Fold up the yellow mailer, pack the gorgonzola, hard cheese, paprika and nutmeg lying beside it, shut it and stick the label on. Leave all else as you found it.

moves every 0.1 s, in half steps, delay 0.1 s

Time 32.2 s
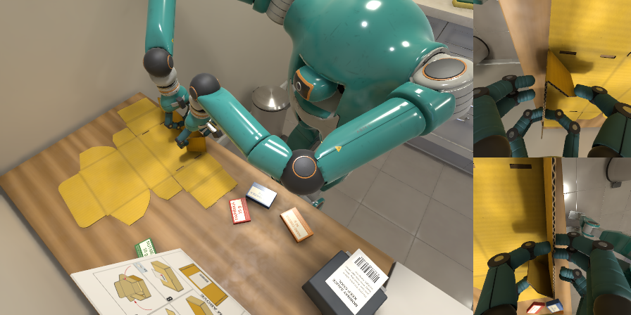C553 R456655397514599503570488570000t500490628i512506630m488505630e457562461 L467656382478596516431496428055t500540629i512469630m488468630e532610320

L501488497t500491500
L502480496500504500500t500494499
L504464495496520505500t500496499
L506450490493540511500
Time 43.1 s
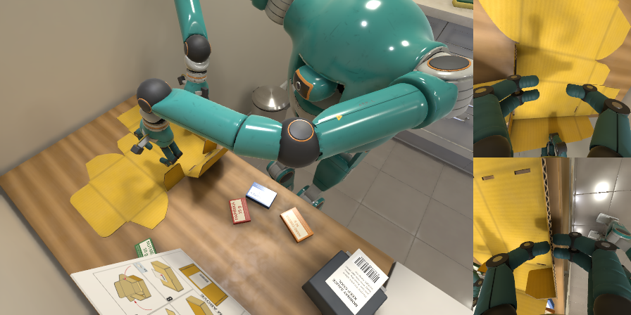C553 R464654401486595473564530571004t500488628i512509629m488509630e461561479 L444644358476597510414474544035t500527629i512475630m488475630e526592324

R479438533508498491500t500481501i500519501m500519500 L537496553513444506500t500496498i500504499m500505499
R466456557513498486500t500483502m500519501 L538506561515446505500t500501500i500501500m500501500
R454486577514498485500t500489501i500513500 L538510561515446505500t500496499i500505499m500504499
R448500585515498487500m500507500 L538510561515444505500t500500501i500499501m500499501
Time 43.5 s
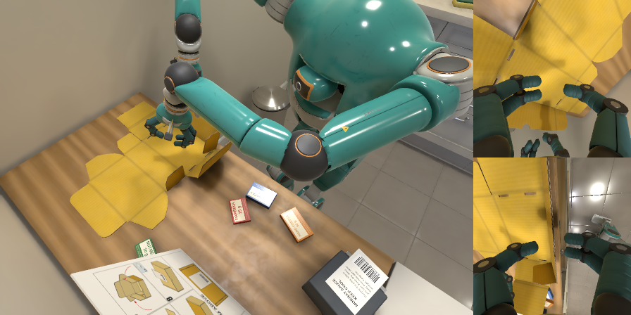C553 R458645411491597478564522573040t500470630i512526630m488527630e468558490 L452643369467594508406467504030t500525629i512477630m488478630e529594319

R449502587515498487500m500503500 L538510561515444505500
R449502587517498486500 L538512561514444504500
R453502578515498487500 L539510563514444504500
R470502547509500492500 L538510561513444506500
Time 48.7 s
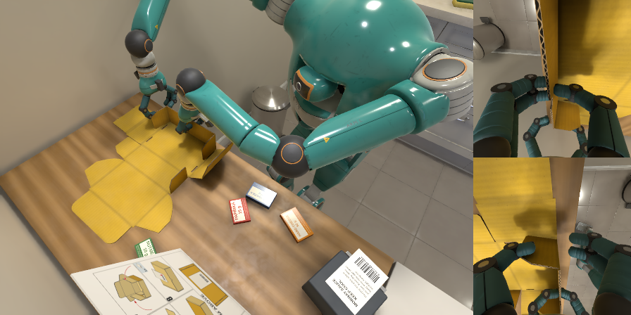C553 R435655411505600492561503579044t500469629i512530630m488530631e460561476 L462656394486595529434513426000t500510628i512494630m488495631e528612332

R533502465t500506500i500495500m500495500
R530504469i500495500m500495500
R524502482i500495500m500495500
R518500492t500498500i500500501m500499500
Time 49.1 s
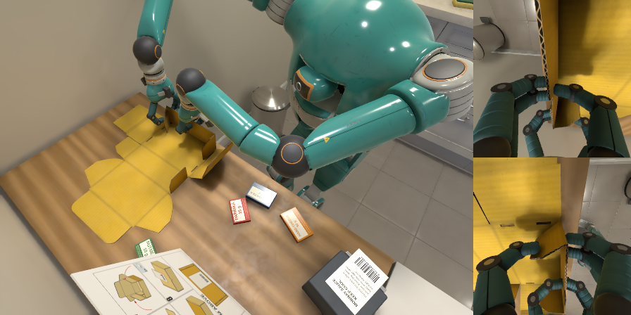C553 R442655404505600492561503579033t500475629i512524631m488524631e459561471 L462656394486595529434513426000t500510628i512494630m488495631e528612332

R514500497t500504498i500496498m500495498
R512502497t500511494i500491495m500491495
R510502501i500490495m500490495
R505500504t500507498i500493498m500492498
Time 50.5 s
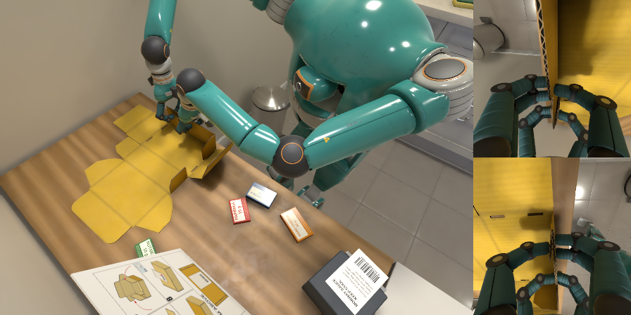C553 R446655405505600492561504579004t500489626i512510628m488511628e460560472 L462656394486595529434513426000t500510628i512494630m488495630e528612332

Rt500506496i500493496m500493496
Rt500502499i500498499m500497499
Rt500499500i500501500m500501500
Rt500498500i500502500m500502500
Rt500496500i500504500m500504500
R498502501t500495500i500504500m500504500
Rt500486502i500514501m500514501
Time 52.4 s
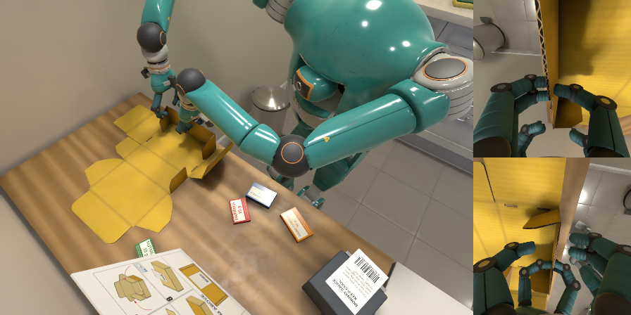C553 R445645404505599487543509590045t500469629i512531630m488531630e462557476 L463656395486595529434513426000t500510628i512494630m488495630e528612332

R448492477486448503500
R445504476487448505500
R445510476487448505500
R444508475487450505500
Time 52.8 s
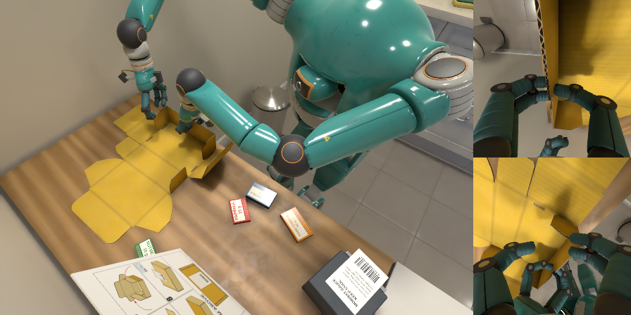C553 R434644399508598480505520598047t500467629i512532630m488531630e460560474 L463656395486595529434513426000t500510628i512494630m488495630e528612332

R444508475484450504500
R444508475484450504500
R442508476485450506500
R441508474485448506500e486532448
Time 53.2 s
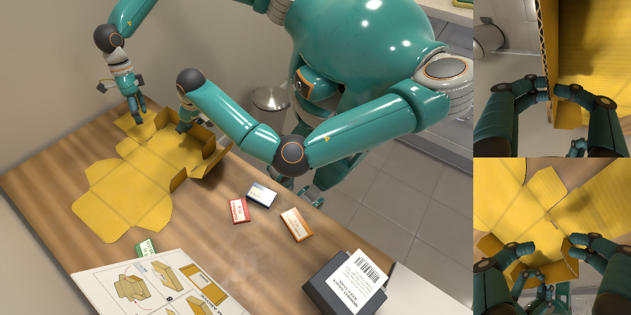C553 R422645393513595473468530590047t500467629i512532630m488531630e457567468 L463656395486595529434513426000t500510628i512494630m488495630e528612332

R441510474487448505500
R443508473487450505500
R450508478488456507500
R455506482490462506500 Lt500486493m500515490
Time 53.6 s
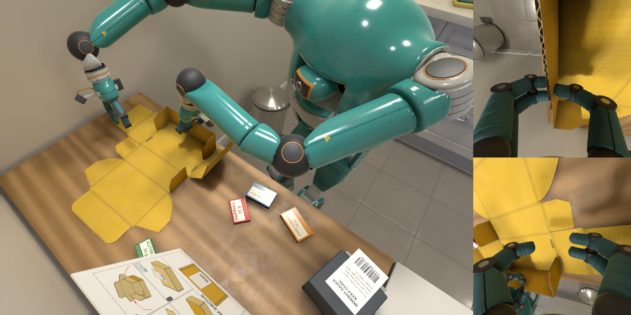C553 R410647387521593470436536568047t500467629i512532630m488531630e454576454 L462656395486595529434513426000t500510628i512494630m488495630e528612332

R462506485491468505500
R479506491495482503500
R492502498
R497500502500500500500
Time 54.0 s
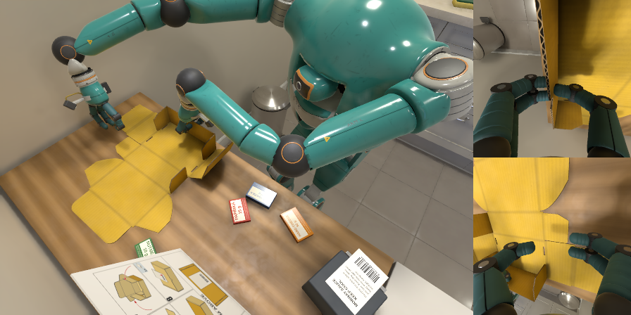C553 R404648385524592470424537553047t500467629i512532630m488531630e454583440 L462656395486595529434513426000t500510628i512494630m488495630e528612332

hold
hold
hold
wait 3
R498506501 L501496502501502502500
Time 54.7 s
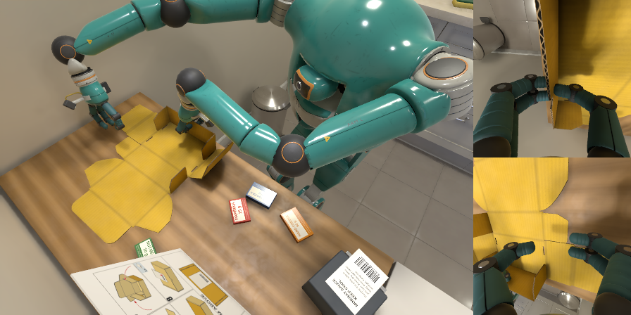C553 R404647385524592470424537553047t500467629i512532630m488531630e454583439 L462656395486595529434513426000t500510628i512494630m488495630e528612332

R498512501 L501478502506502506500
R498528501 L499462503508502509500
R498542501 L501458502508502509500
R500548500 L500456500508502509500
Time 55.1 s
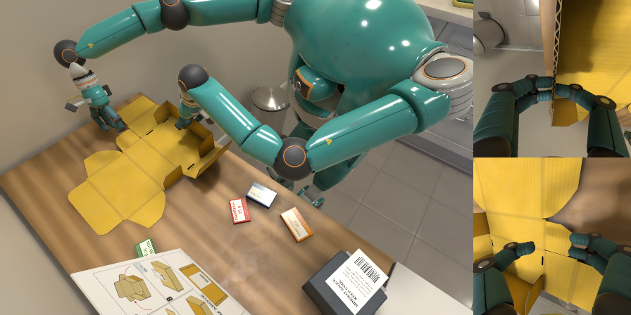C553 R404652386524592470424537553047t500467629i512532630m488531630e454585439 L462650395481593533432512427000t500510629i512495629m488496631e529611330

R503540498 L500460500508500509500
R513526490 L500476500506500506500e503506494
R523512484
R527502482
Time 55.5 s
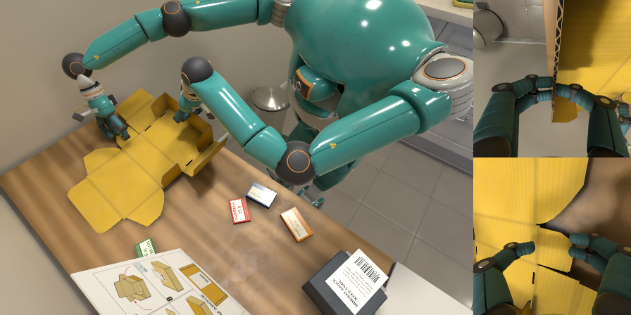C553 R405659384524592470424537553047t500467629i512532630m488531630e455590438 L462643395476590536432511428000t500510629i512496629m488496631e530611327

R526498481502500503500 L500502500
R521506484512502516500 L500514500499500498500
R515514489521504529500 L500528500497500495500
R510516494524504534500e500450500 L501532502496500493500
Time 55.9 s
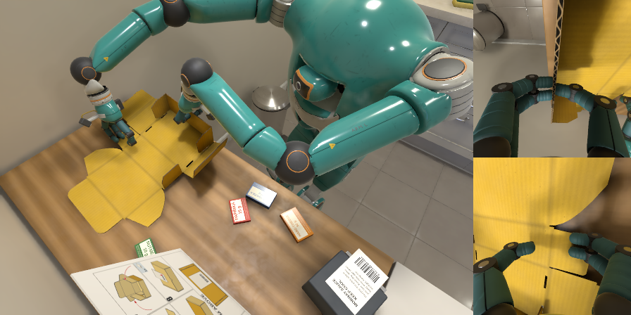C553 R410660380516596476422527556047t500467629i512532630m488531630e454585443 L462645395478591536432511428000t500510629i512496629m488496631e530611327

R506512494525504536500 L500534500495500491500
R504506495527506535500 L499532498496500493500
R506504494525504532500 L500532500496500493500
R511498491519504526500 L500534500493500492500t500485490i500513492m500514488
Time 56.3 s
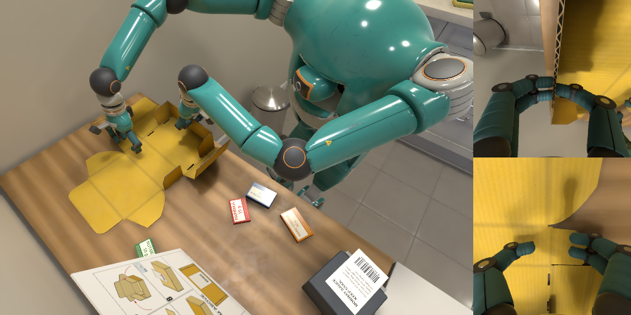C553 R411662379489599495421494561047t500467629i512532630m488531630e454575441 L462652395483593532432513427000t500510629i512496629m488496631e529612330

R515490487514504520500 L500532500493500492500
R524482482509502511500 L500520500
R531482478503500501500
R535484473494498490500
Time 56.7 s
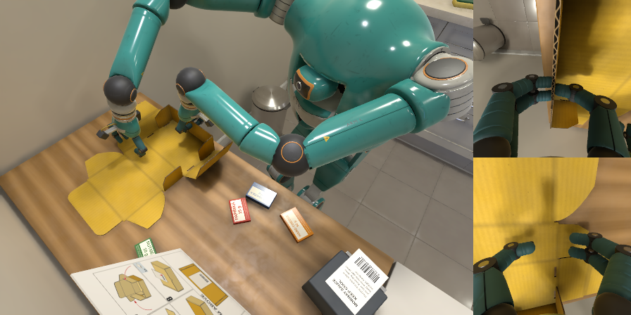C553 R415659376477597504424479561047t500467629i512532630m488531630e456569435 L462656395486595529433512427000t500510629i512496629m488495630e528612333

R538486469485496478500
R539494471479496471500
R536504475477496467500
R529512479479498471500
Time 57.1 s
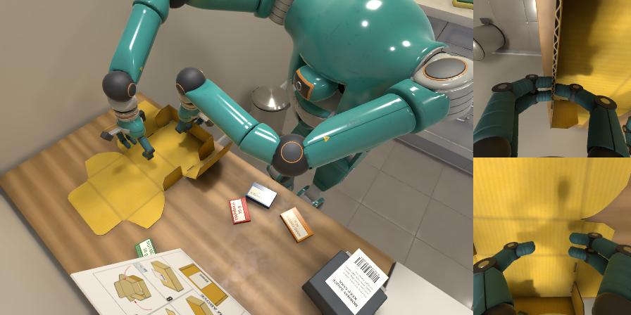C553 R424657370494599492420500560047t500467629i512532630m488531630e456569437 L462656395486595529433512427000t500511629i512496629m488495630e528612333

R524518482482498476500
R515522487487498485500
R509522492492498491500
R506516494
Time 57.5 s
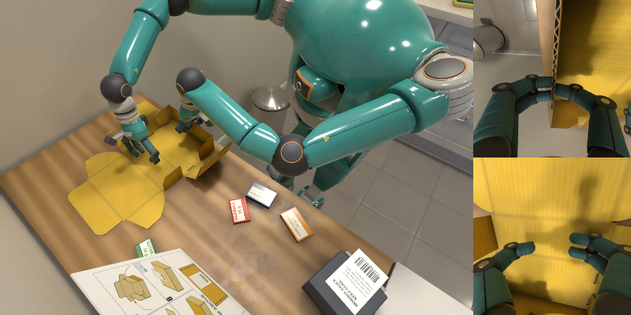C553 R429661366509598480421519558047t500467629i512532630m488531630e454576440 L462656395486595529433512427000t500511629i512496629m488495630e528612333

R500506500t500503500i500496500m500496500
R492488507507500500500t500504500i500495500m500495500
R484474516514500504500t500504500
R474470524516500504500t500506500i500495500m500495500
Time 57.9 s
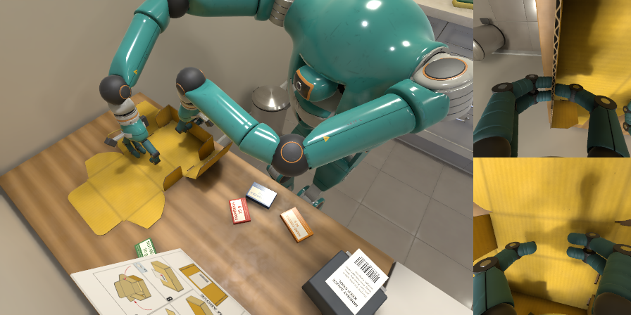C553 R429660367510598483420518558041t500470629i512528630m488528630e454577439 L462656395486595529433512427000t500511629i512496629m488495630e528612333

R467476531518502503500i500495500m500495500
R462486531518500503500i500495500
R464496530518500503500t500502500i500495500m500495500 Li500512493m500514491
R471504526519500505500t500502500i500495500m500496500
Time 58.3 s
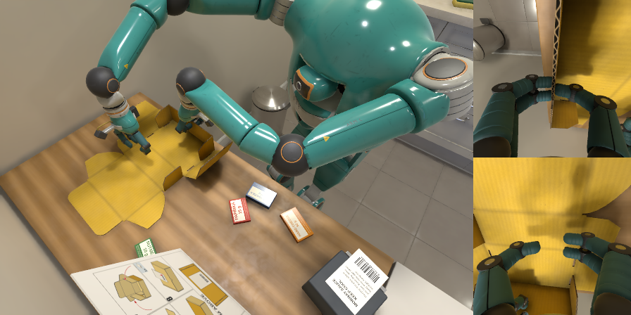C553 R422656373507600496420508560031t500475629i512523630m488523630e455574437 L462656395486595529433512427000t500511629i512496629m488495630e528612333

R481506520516500504500t500503500i500495500m500496500
R488504511511500503500t500504500i500495500m500496500
R490502506t500504500i500496500m500496500
R493502504t500504500i500495500m500496500
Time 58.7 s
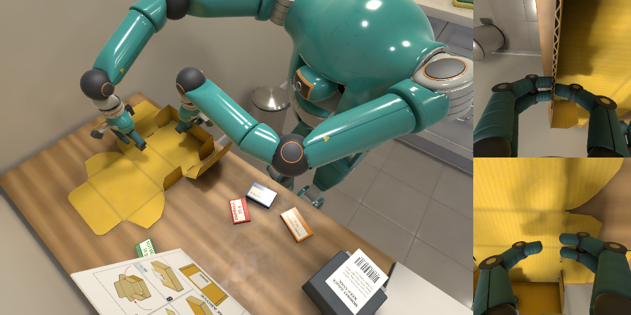C553 R418657377504600506420500560022t500478630i512517630m488518630e456575433 L462656395486595529433512427000t500510629i512495629m488495630e528612333

R493502504t500504500i500496500m500496500
R493502504t500504500i500496501m500496501
R495502503t500504500i500495501m500496501
R495500503t500504500i500495500m500495500
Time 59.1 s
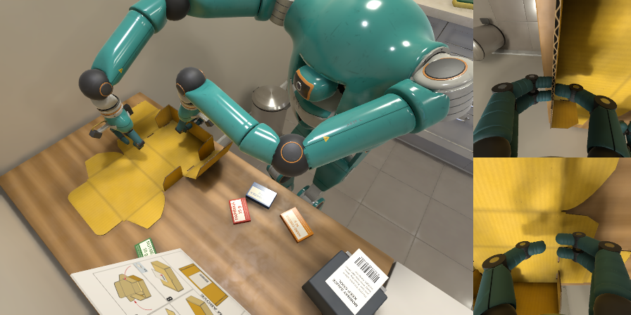C553 R417657378504600506420500560013t500483630i512512631m488513631e456575433 L462656395486595529433512427000t500510629i512495629m488495630e528612333

R493500504t500504500i500494500m500495500
R493502504t500504500i500494500m500495500
R495502503t500505500m500495500
Rt500505500m500496500
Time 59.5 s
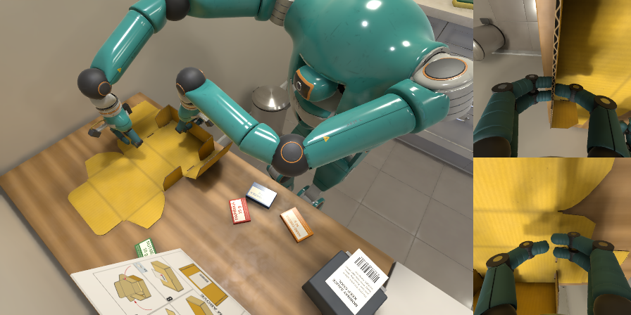C553 R416657379504600506420500560001t500488630i512505631m488507631e456576433 L462656395486595529433512427000t500510629i512495629m488495630e528612333

Rt500505500
Rt500505500
Rt500503497i500497498m500496498
Rt500509493i500492495m500491495
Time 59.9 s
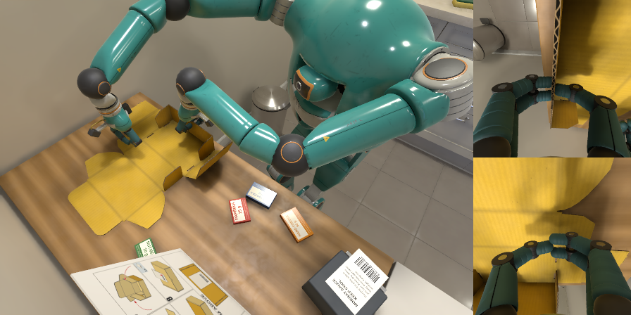C553 R416657379504600506420500560000t500493630i512504631m488505631e456576433 L462656395486595529433512427000t500510629i512495629m488495630e528612333

Rt500512490i500489492m500489492
Rt500510493i500491494m500491494
Rt500503498i500497498m500497498
Rt500499500i500500501m500500501
Rt500497502i500503502m500502502
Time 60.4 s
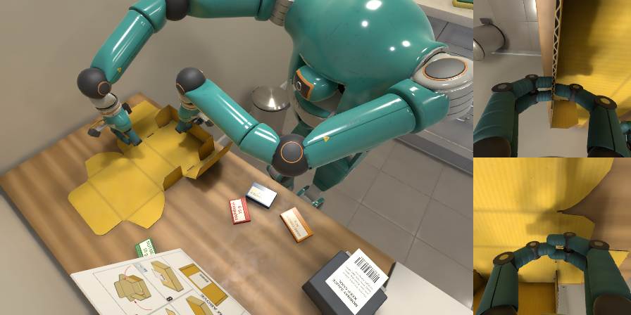C553 R416657379504600506420500560000t500496627i512501629m488501628e456576433 L462656395486595529433512427000t500510629i512495629m488495630e528612333

Rt500498501i500502501m500502501
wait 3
Rt500501500i500499499m500499499
hold
Ri500499500m500499500
hold
hold
R491496508493502495500t500498500i500502500m500502500
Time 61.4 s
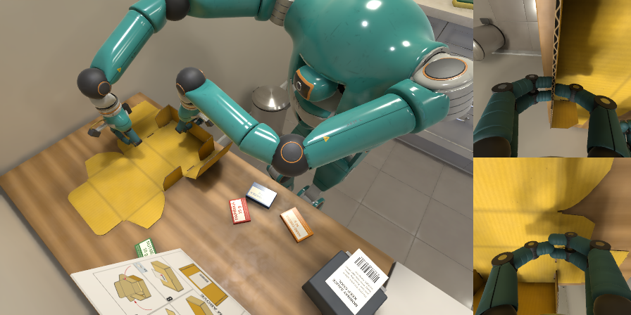C553 R416657379504600506420500560000t500494628i512503630m488503630e456576433 L462656395486595529433512427000t500510629i512495629m488495630e528612333

R483490514484504493500t500488503i500513501m500513501e494494529 Lt500484489
R479488519482504492500t500479503i500519501m500519501
R480488518483502491500t500476501i500521500m500521500
R480488518483504491500t500483500i500519500m500519500
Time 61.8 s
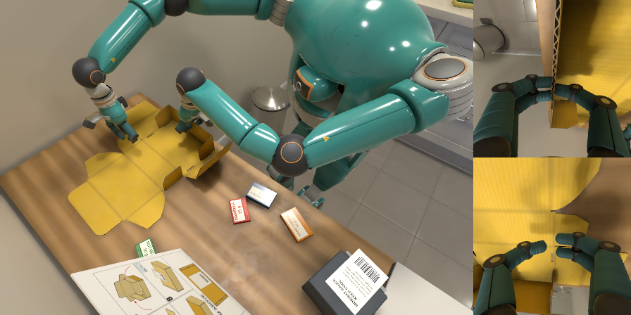C553 R413654382509599495422510562020t500480631i512516631m488516631e455575438 L462656395486595529433512427000t500510629i512495629m488495630e528612333

R482488517483504491500
R480488518483504491500t500497500
R480488518484504493500
R482488517484504493500
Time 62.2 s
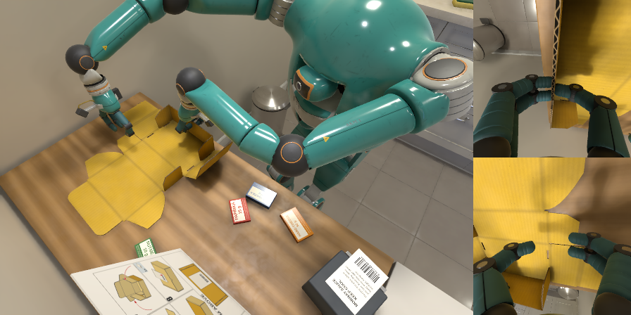C553 R409651386515597483425523562047t500467630i512531631m488531631e454577444 L462656395486595529433512427000t500510629i512495629m488495630e528612333

R483488519483504491500t500500499
R482486517483502491500
R482488517484502493500
R490494510490502494500
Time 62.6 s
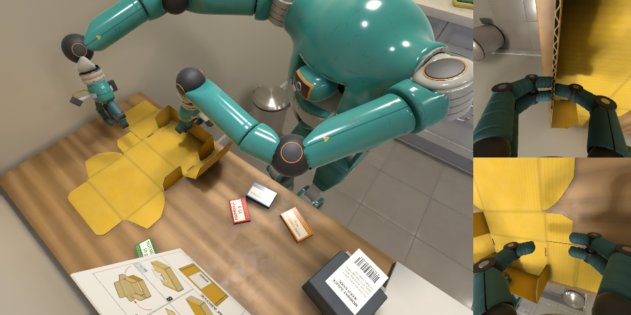C553 R405648389520593470428534560048t500467630i512531631m488531631e453579449 L462656395486595529433512427000t500510629i512495629m488495630e528612333

R496500505
hold
hold
R496504500 L502496499503500501500
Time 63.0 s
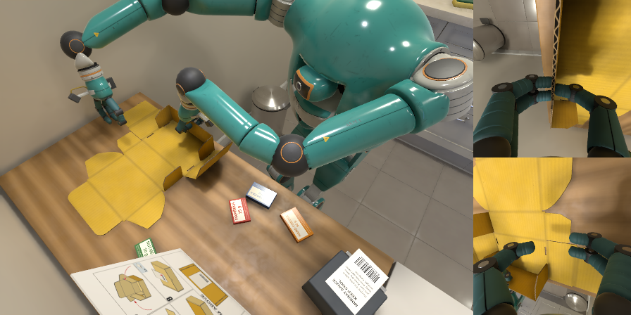C553 R405648390521592467429538559048t500467630i512531631m488531631e453580450 L462656395486595529433512427000t500510629i512495629m488495630e528612333

R491512505 L502478499507500505500i500512494m500513492
R492526507 L500462500509498508500
R496540505 L500456500509500508500
R500548500 L500456500509500508500
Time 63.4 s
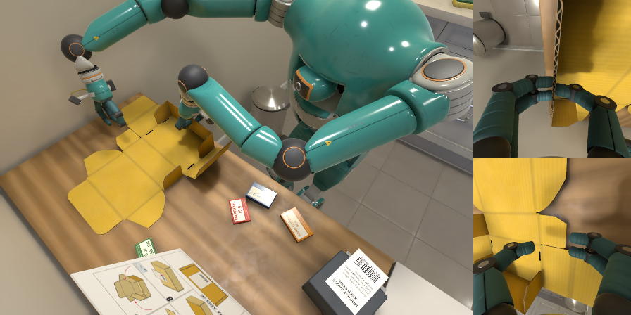C553 R403653391521592467429537559048t500467630i512531631m488531631e453583449 L462649395481592534432513428000t500510629i512495630m488496630e529612329

R504542495 L500460500509500508500
R513528490 L500476500
R521512484
R524502482
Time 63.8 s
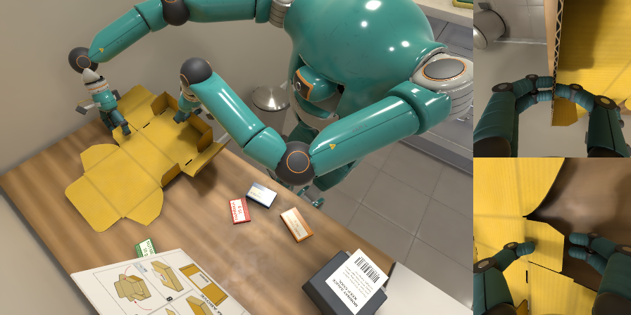C553 R406659389521592467429538559048t500467629i512531631m488531631e453586449 L462643395477590537432513428000t500510629i512496630m488496630e530611327

R523496480 L500500500
R515498487
hold
R500500500
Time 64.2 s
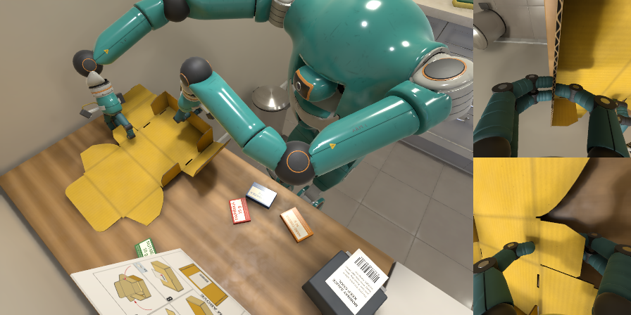C553 R409658386521592468429537559048t500467629i512531631m488531631e453584450 L462643395478590537432513428000t500510629i512495630m488496630e530611327

hold
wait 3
R502500499
hold
hold
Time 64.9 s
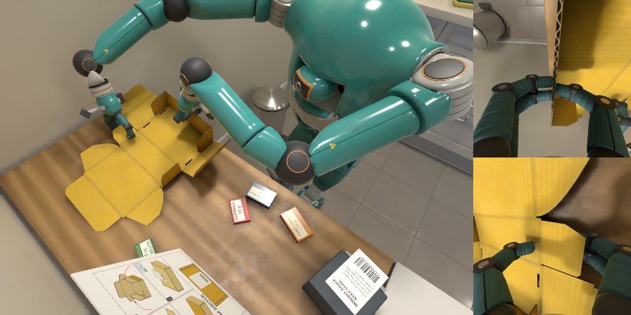C553 R409658386521592467429537559048t500467629i512531631m488531631e453584450 L462643395477590537432513428000t500510629i512495630m488496630e530611327

hold
R505510497513502515500 L500514500499500498500
R509518492526504529500 L500528500495500496500
R508514491531504533500e504454484 L501534502494500494500
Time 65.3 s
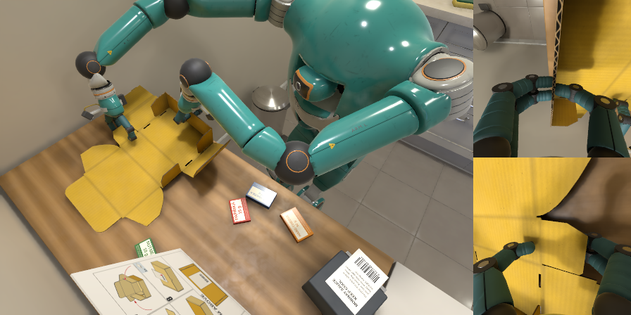C553 R410660386514596474427528562048t500467629i512532631m488531631e453582450 L462645395478591536432513428000t500510629i512496630m488496630e530611327

R506512494531506533500e504454467 L500532500495500491500
R504508495531506533500 L500532500495500491500
R506504494527504531500i500499499 L500532500494500494500
R509494488522502527500 L500534500494500494500
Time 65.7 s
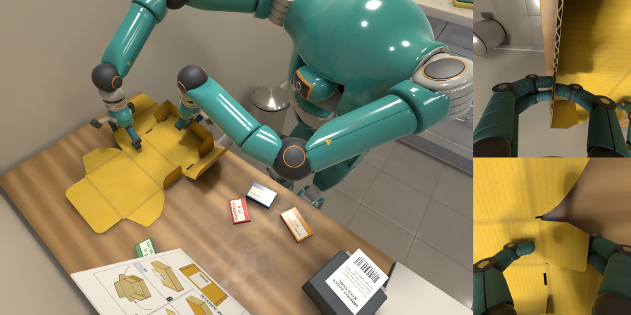C553 R410662385489599496427494568048t500467629i512532631m488532631e454573444 L463653395484593532433513427000t500510629i512496630m488495630e529612330

R514488485518502520500t500501500 L500530500494500494500
R523482480 L502520499
R529480474 L502516499498500497500
R533484469492500491500
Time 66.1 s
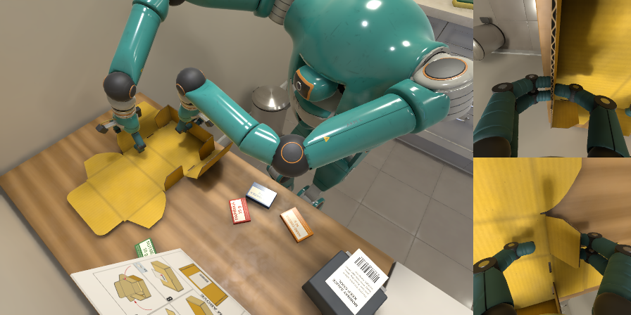C553 R414659381478597506429479567047t500468629i512532631m488532631e456568437 L462656395485594529433512427000t500510629i512495630m488495630e528612333

R537486465482498480500
R537494467475496473500
R533502469474496471500m500499499
R529512474478496473500
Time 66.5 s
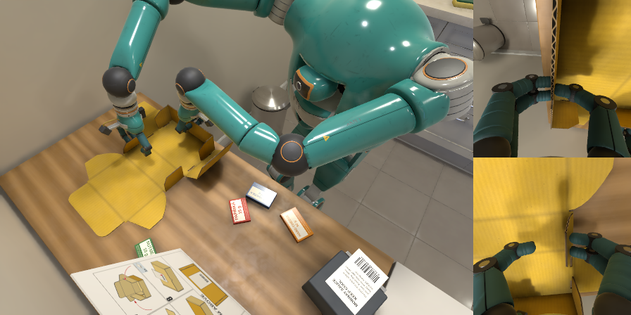C553 R423657374493599492426500568047t500468629i512531630m488533631e455568440 L462656395486595529433512427000t500510628i512495630m488495630e528612333

R523518480481496479500m500498499
R515522487487498485500
R508522491491500492500
R506516494495500496500m500498500
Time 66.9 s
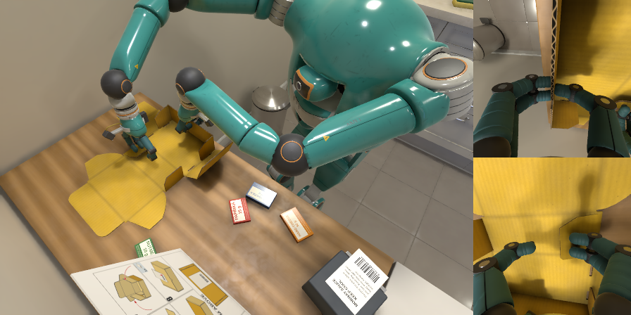C553 R428661369507598479426519565047t500468629i512531630m488532630e454576443 L462656395486595529433512427000t500510628i512495630m488495630e528612333

R502506499t500506500i500496500m500495500
R492488507507500500500t500507500i500495500
R484474516514500501500m500495500
R475470526517500502500t500503500i500495500m500496500
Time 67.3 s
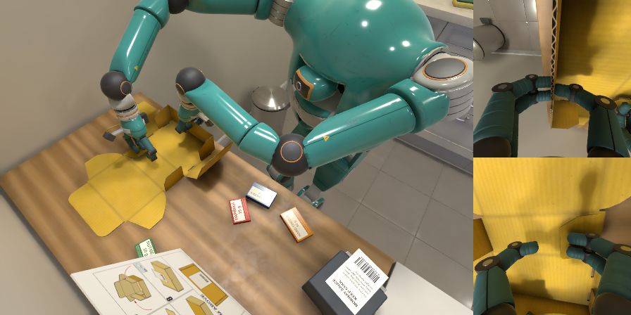C553 R427660370508598482426517565038t500473629i512528630m488528630e454575442 L462656395486595529433512427000t500510628i512495630m488495630e528612333

R471476533518500503500t500502500i500495500m500496500e505478488
R467486535518500503500t500502500m500496501
R468496532517500502500t500502500i500496501m500496501
R475504528517500502500t500503500i500496501m500496501
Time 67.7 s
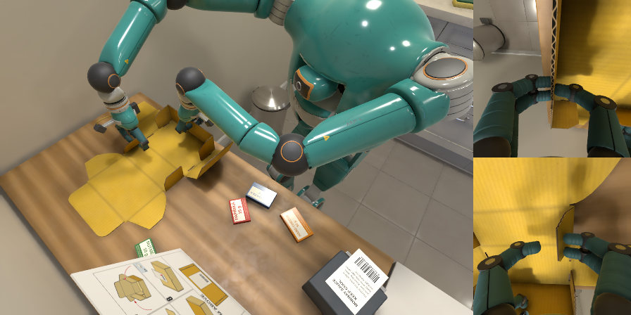C553 R421656378506600495426507567030t500476629i512523630m488523630e455572440 L462656395486595529433512427000t500510628i512495630m488495630e528612333

R482506522518500503500t500503500i500495500m500495500
R489504513t500503500i500495500m500495500
R492502507t500503500i500495500m500495500
R491502505t500503500i500495500m500495500
